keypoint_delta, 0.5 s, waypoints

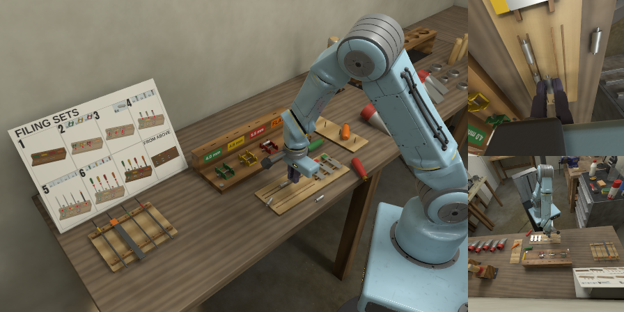R 164 764 836, 0 100 0, 63 0 -78, 11. Camera 819, -1 63 77, 100 1 0

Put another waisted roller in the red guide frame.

R465485617507500493493500509
